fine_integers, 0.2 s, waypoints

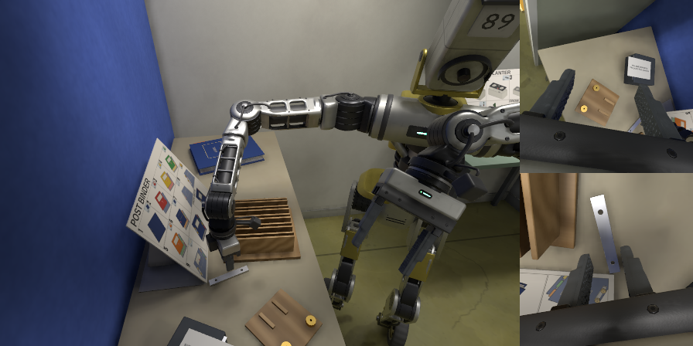R 447 -434 874, 0 0 -100, 66 75 0, 33. L 532 -84 1179, 60 -28 -75, -4 -95 32, 70. Base. Camera 863 -138 1540, -74 -34 -59, -40 92 -2
44740,-43423,87356,11064,29366,-20,3300,53186,-8414,117950,26722,888,9029,6967,0,0,0

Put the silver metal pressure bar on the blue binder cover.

44755,-43402,87340,11181,29371,4,3300,53199,-8393,117939,26722,888,9027,6967,-2,-2,-1
